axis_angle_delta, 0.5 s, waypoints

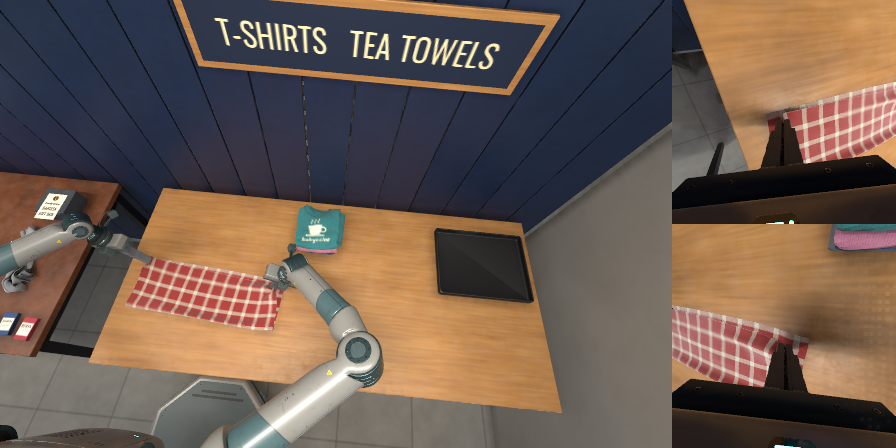R 595 -274 841, 3 38 -92, -8 -92 -38, 3. L 639 226 843, -3 -38 -93, -7 -92 38, 2. Base. Camera 278 -496 1970, 47 2 -88, 10 -99 4

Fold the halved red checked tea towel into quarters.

right position: 0.9 -0.2 -1.6; rotation: -0.35 -0.81 -0.46 0.2; gripper: 0.5
left position: 1.0 -0.1 -1.7; rotation: -0.04 -0.84 0.54 0.2; gripper: 0.0
base: 0.0 0.0 0.0
